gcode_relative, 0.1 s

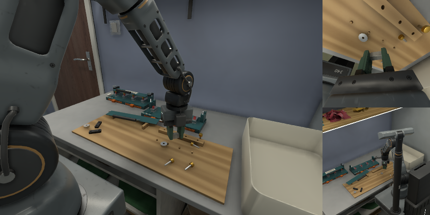R 418 -135 83, 0 0 -100, 65 -76 0, 27. Base. Camera 11 -287 377, 81 42 -41, 46 -89 1

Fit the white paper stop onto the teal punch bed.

G91 G1 X14.7 Y18.4 Z0.4 A0.2 B0.0 C3.2 S21.2
